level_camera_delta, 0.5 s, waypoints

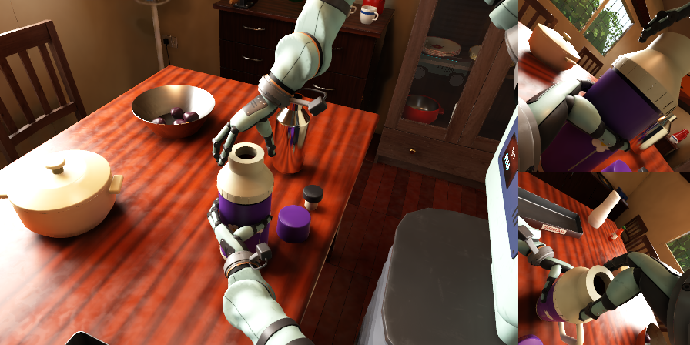R -6 414 564, 0 100 0, -95 0 -30, 81, tips 13 -9 103, 18 88 105, 4 89 105. L -7 546 556, 42 -3 91, 91 0 -42, 81, tips 14 13 102, 19 -97 98, 4 -98 100. Base. Camera 674, 2 63 78, 100 -4 0

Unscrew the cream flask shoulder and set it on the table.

R499500501501621499500t500500500i500500500m500500500 L500500500t499466503i499517504m500518503 B500500500
